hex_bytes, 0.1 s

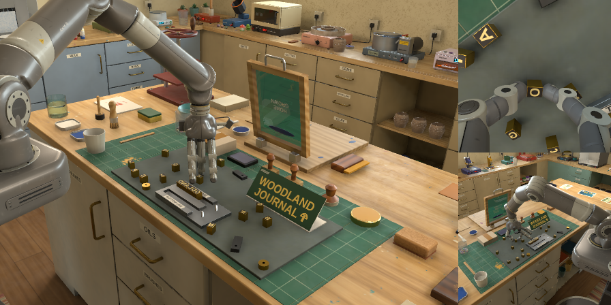R -78 653 1300, 1 100 -5, 11 -5 -99, 19, tips 0 -22 176, 30 124 157, 0 20 178, -30 121 160. Base. Camera 693, 1 42 91, 100 -2 0

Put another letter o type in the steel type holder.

800800800800800800F9F8008327EF8007D88228007C07DD8007E7812800800800
